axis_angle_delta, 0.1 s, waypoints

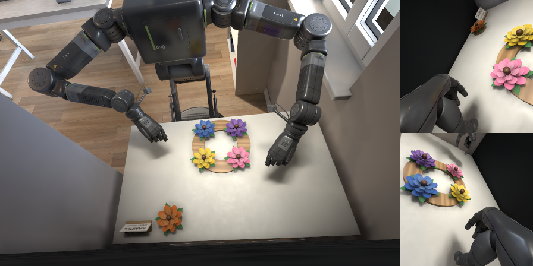R 351 -102 106, 0 0 -100, 66 75 0, 32, tips 15 14 124, 15 79 125, 7 43 74, -10 40 66, -22 39 59. L 498 363 104, 0 1 -100, -76 66 1, 32, tips 15 -14 124, 15 -79 125, 6 -43 74, -10 -40 66, -22 -39 59. Base. Camera 786 154 868, -49 -8 -87, 4 99 -12

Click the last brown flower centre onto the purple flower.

done
